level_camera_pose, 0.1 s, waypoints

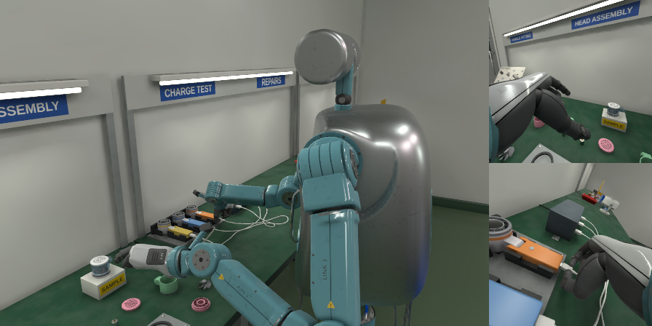R -111 633 1399, -23 95 23, 60 -4 80, 1, tips 18 34 107, 19 56 108, 7 45 63. L -256 449 763, -46 62 64, 89 39 26, 57, tips 15 3 125, 15 -96 125, 7 -44 74. Base. Camera 656, -1 26 96, 100 2 0
R472658600477595523560496580001t500500500i500500500m500500500 L436612441454562564589539526057t500500500i500500500m500500500 B500500500

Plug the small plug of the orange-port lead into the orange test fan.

R471658601478595521559496581000t504526482i505478482 L436612441454562564589539526056
